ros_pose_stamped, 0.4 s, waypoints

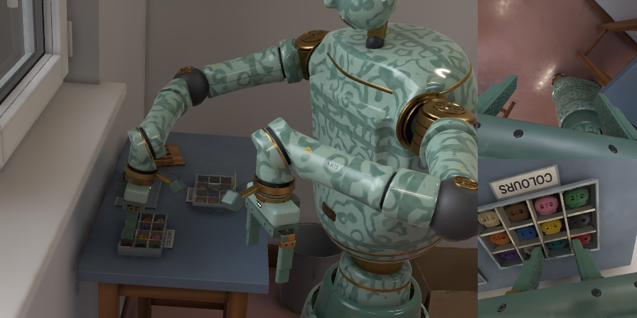R 581 -127 35, 15 -4 -99, 39 92 2, 42. L 455 280 190, -1 0 -100, 0 -100 0, 110. Base. Camera 963 1216 868, -39 -82 -42, -92 39 7
right_pose: {position: {x: 0.5806, y: -0.1267, z: 0.0351}, orientation: {x: 0.200, y: 0.977, z: -0.007, w: 0.076}}
right_gripper: {position: 0.0419}
left_pose: {position: {x: 0.4551, y: 0.2797, z: 0.1900}, orientation: {x: 1.000, y: -0.001, z: -0.003, w: 0.002}}
left_gripper: {position: 0.1100}
base: {forward: 0.0000, left: 0.0000, turn_left: 0.000}

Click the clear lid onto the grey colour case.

right_pose: {position: {x: 0.5808, y: -0.1261, z: 0.0413}, orientation: {x: 0.199, y: 0.977, z: -0.008, w: 0.077}}
left_pose: {position: {x: 0.4550, y: 0.2796, z: 0.1900}, orientation: {x: 1.000, y: -0.001, z: -0.003, w: 0.002}}
base: {forward: 0.0001, left: 0.0000, turn_left: 0.000}
